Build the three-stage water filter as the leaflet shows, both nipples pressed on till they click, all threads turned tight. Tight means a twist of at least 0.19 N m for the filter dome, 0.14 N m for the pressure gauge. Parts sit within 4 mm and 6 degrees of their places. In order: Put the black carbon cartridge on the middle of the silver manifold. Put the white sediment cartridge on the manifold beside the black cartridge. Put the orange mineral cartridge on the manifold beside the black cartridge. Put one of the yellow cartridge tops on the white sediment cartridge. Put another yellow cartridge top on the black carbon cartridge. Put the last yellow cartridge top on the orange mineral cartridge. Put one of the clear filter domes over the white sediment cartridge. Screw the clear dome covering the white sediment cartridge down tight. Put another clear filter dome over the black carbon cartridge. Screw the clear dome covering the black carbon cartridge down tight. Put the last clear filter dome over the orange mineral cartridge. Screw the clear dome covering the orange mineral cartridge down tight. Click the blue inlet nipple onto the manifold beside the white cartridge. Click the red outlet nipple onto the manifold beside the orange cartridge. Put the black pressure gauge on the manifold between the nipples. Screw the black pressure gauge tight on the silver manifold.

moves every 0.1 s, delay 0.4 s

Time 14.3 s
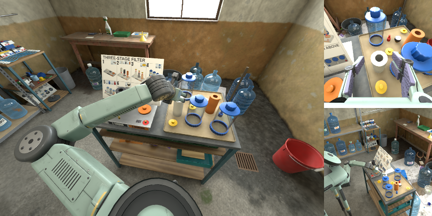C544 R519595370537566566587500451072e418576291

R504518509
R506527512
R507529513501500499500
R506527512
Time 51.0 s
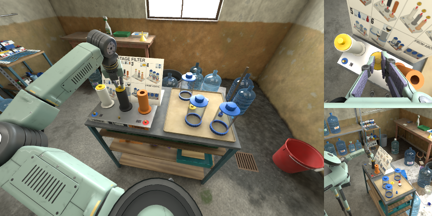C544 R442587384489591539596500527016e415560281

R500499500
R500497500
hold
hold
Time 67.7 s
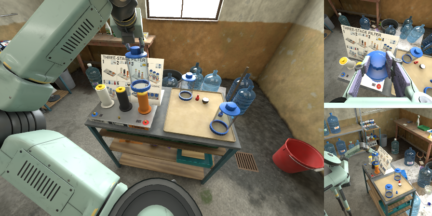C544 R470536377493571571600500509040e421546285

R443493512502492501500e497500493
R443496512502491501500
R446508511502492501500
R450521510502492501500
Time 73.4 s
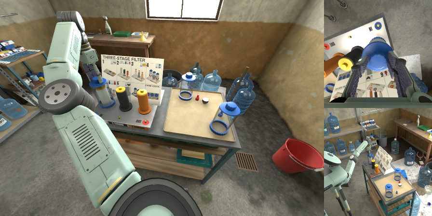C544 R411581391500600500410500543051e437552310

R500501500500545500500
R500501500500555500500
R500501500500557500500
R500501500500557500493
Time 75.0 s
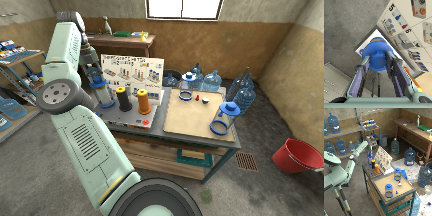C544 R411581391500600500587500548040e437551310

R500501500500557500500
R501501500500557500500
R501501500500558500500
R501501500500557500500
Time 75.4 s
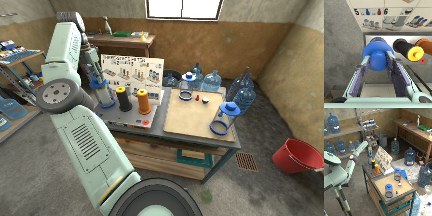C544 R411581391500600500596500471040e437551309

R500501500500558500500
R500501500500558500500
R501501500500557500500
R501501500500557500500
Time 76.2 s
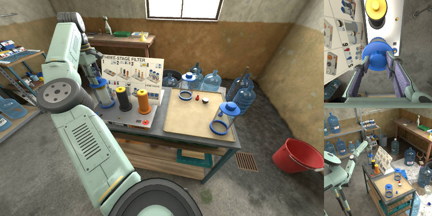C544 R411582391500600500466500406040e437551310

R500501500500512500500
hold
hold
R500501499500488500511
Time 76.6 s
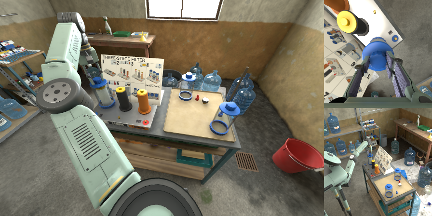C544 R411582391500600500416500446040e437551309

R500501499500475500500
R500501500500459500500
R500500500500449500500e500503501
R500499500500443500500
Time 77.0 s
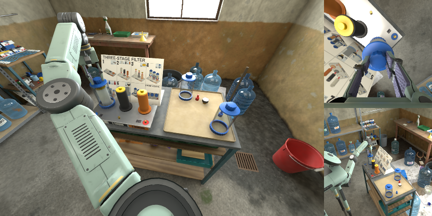C544 R411582391500600500413500450040e437551310

R500500500500443500500
R500499500500441500500
R500500500500441500500
R500500500500441500500
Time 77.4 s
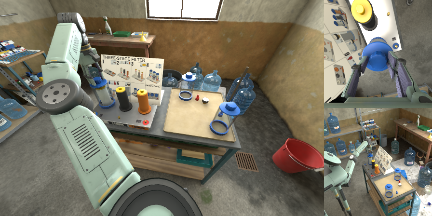C544 R412582391500600500449500414051e437551309

R500500501500441500500
R500500500500443500500
R500500500500442500500
R500500500500442500500
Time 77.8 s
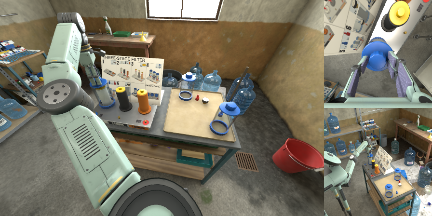C544 R411582391500600500537500407051e437551310

R500500500500441500500
R500500500500442500500
R500500500500442500500
R500500500500442500500e499503501
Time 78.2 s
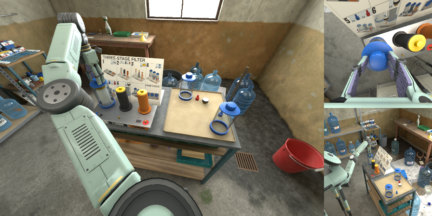C544 R411582391500600500588500453051e437551310

R500500500500441500500
R500500500500443500500
R500500500500442500500
R500500500500442500500
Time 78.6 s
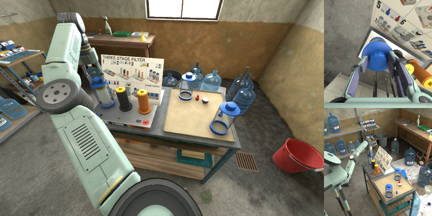C544 R412582391501600500595499532051e437551309

R500500500499442500500
R500500500499441500500
R500500500500442500500
R500500500500442500500
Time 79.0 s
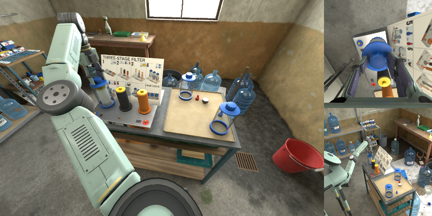C544 R412582391500600500531500595051e436552310

R500500500500443500500
R500500500500442500500
R500500500500444500500
R500500500500452500500
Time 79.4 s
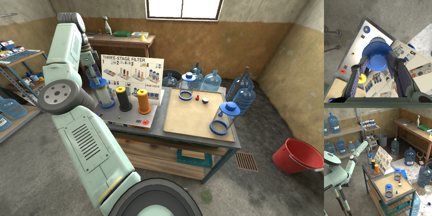C544 R411582391500600500452500588051e437552310

R500500500500467500485
R500500500500493500500
R500500499500517500500
R500500500500539500500
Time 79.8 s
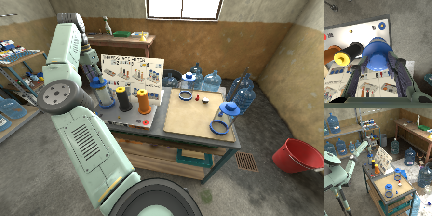C544 R411582391500600500406500535051e437552310

R500501500500551500492
R500501500500558500500
R500501500500559500500
R500501500500559500504
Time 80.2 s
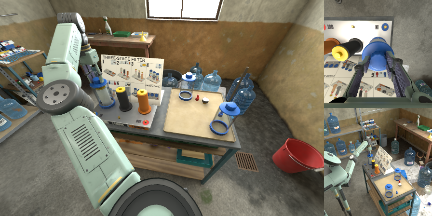C544 R412582391500600500403500525041e437552309

R500501500500558500500
R500501500500559500500
R500501500500559500500
R500501500500558500500e499504501
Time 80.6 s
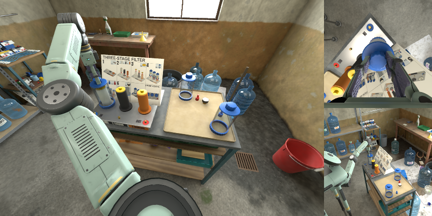C544 R411582391500600500451500587040e437552310

R500501500500559500500
R500501500500558500500
R500501500500558500500
R500501500500559500500
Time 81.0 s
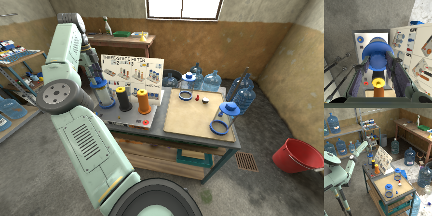C544 R411582391500600500532500595040e437551310

R500501500500559500500
R500501500500560500500
R500501500500559500500
R500501500500558500500
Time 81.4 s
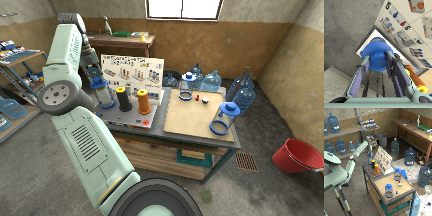C544 R411583391500600500587500550040e436552310

R500501500500559500500
R500501500500559500500
R500501500500559500500
R500501500500560500500
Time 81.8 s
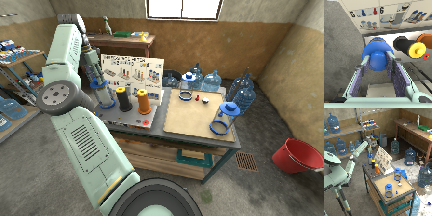C544 R411583391500600500592500460040e436552309

R500501500500559500500
R500501500500559500500
R500501500500560500500
R500501500500558500500
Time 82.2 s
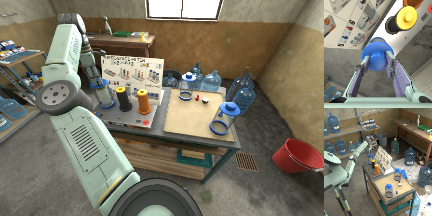C544 R411583391500600500532500405040e436552309

R500501500500556500500
R500501500500548500500
R500501500500535500500
R500501500500520500500
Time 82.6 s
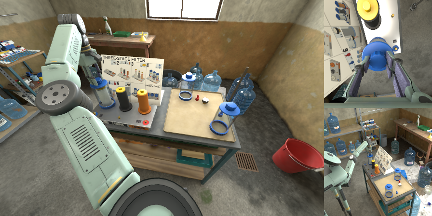C544 R411583391500600500452500412040e436552309

hold
hold
hold
R500501500500489500511
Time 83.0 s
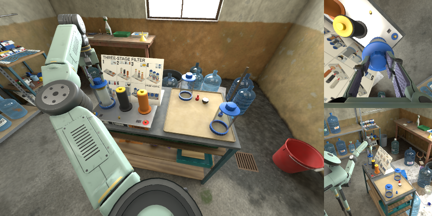C544 R411583391500600500410500455040e436552309

R500501500500476500500
R500501500500462500500
R500500500500451500500
R500499500500446500500
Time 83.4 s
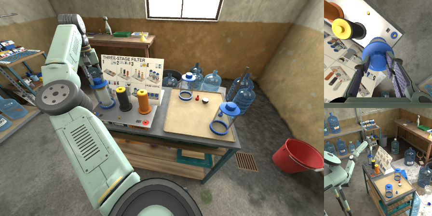C544 R411583391500600500409500458040e436552309

R500499500500445500500e500503501
R500500500500444500500
R500501500500444500500
R500500500500445500500
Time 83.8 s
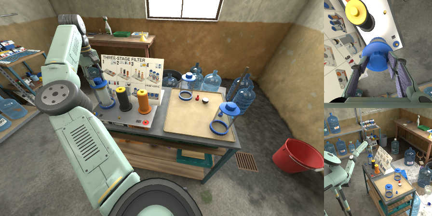C544 R411583391500600500439500421052e436552309

R500500500500444500500
R500500500500443500500
R500500500500445500500
R500500500500445500500
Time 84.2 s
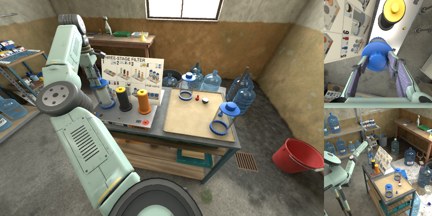C544 R411583391500600500512500401051e436553309

R500500500500444500500
R500500500500444500500
R500500500500445500500
R500500500500444500500
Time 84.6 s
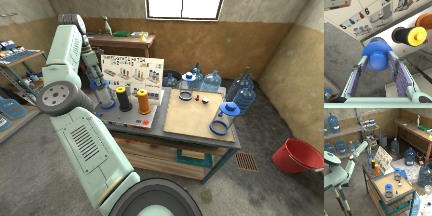C544 R411583391500600500579500439051e436552309

R500500500500445500500
R500500500500445500500
R500500500500446500500
R500500500500445500500
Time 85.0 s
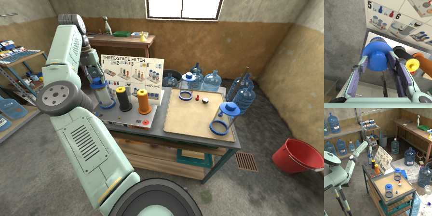C544 R411583391500600500598500522051e436552309

R500500500500444500500
R500500500500444500500e500503502
R500500500500444500500
R500500500500444500500
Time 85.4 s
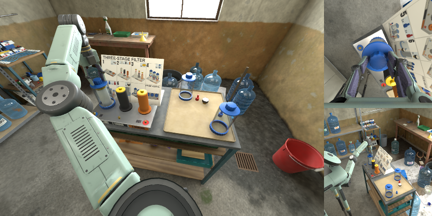C544 R411583391500600500554500584051e436552309

R500500500500447500500
R500500500500455500500
R500500500500469500485
R500500500500492500500
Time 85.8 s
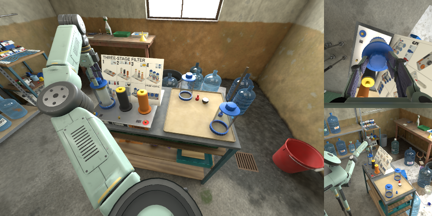C544 R411583391500600500479500598051e436553309

R500500500500516500500
R500500500500537500500
R500501500500549500492
R500501500500555500500
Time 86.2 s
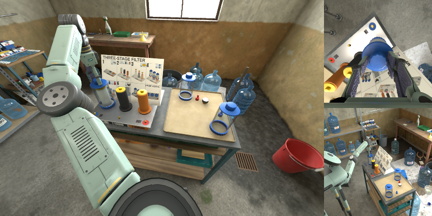C544 R411583391500600500430500572047e436553309

R500501500500556500500
R500501500500556500504
R500500500500556500500
R500500500500555500500
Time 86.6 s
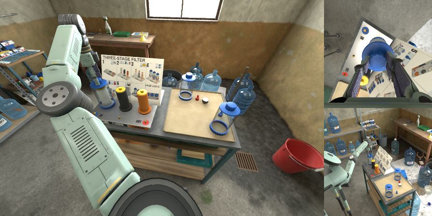C544 R411583391500600500477500597041e436553309

R500500500500556500500
R500500500500556500500
R500500500500556500500
R500500500500555500500
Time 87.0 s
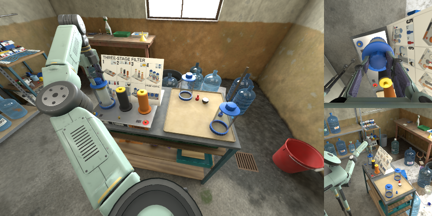C544 R411583391500600500552500585040e436553309

R500500500500555500500
R500500500500556500500
R500500500500555500500
R500500500500555500500
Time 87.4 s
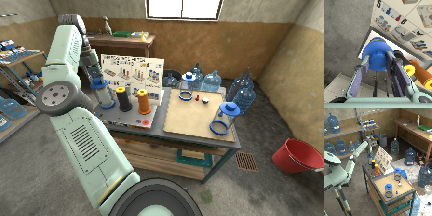C544 R411583391500600500597500523040e436552309

R500500500500555500500
R500500500500555500500
R500500500500556500500
R500500500500555500500
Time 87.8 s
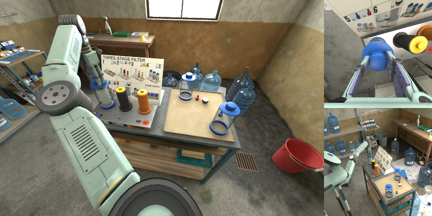C544 R411584391500600500585500448040e436552309

R500500500500555500500
R500500500500555500500
R500500500500556500500
R500500500500555500500
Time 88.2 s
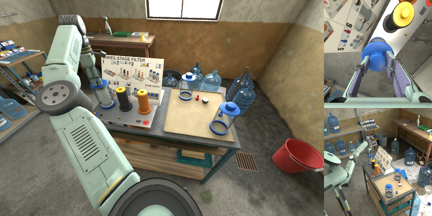C544 R411584391500600500523500403040e436552309

R500500500500554500500
R500500500500545500500
R500500500500535500500
R500500500500520500505
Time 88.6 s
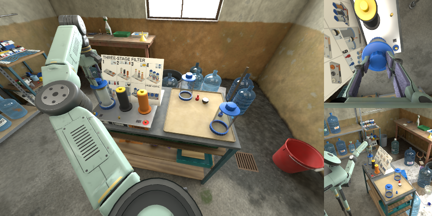C544 R411584391500600500448500415040e436552309

R500500500500509500492
hold
hold
R500500500500503500504
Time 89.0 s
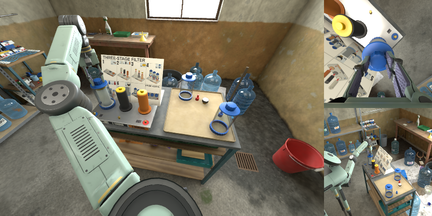C544 R411584391500600500413500451041e436552309

hold
hold
R500500500500503500526
hold
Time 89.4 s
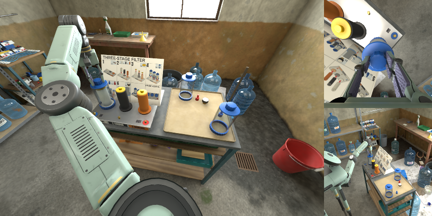C544 R411584391500600500410500456040e436552309

hold
hold
hold
hold
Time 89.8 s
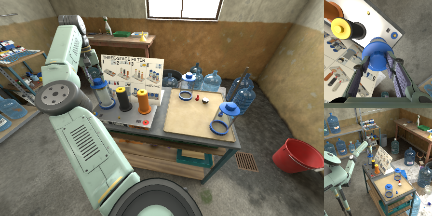C544 R411584391500600500409500458047e436552309

R500500500500494500500
R500500500500484500500
R500499500500471500500e500503500
R500498500500459500500
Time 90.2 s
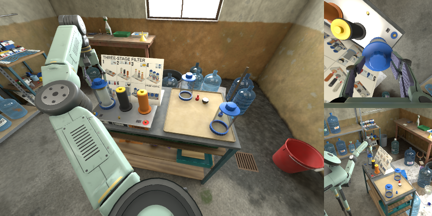C544 R411584391500600500409500459067e436552309

R500498500500450500500
R500499500500448500500
R500498500500447500500
R500498500500448500500
